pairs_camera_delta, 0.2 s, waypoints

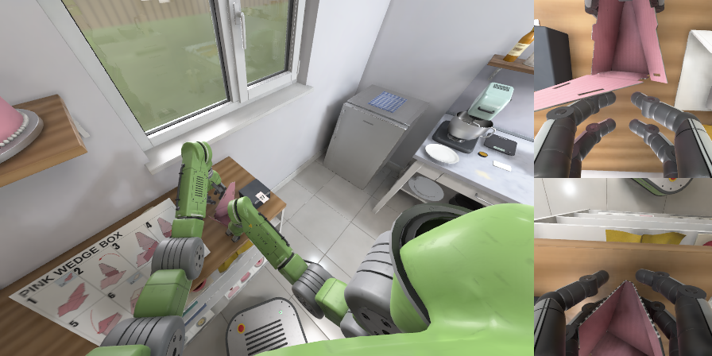R -123 237 797, -15 52 84, -67 57 -48, 29, tips 18 -23 146, 18 22 147, -18 21 146, -18 -21 146. L -226 83 766, 0 64 77, -70 55 -46, 16, tips 18 16 147, 18 -16 146, -18 -16 147, -18 16 147. Base. Camera 1658, 0 -64 -77

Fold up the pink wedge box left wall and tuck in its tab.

R: position x=-2 y=+5 z=+3 grip=+30 thumb thumb_x=+0 thumb_y=-17 thumb_z=+0 index index_x=+0 index_y=+17 index_z=+0 middle middle_x=+0 middle_y=+20 middle_z=+0 ring ring_x=+0 ring_y=-21 ring_z=+0 | L: position x=-9 y=-5 z=+5 grip=+1 index index_x=+0 index_y=+0 index_z=+0 middle middle_x=+0 middle_y=+0 middle_z=+0 ring ring_x=+0 ring_y=+0 ring_z=+1 | base forward=+0 left=+0 turn_left=+0.0
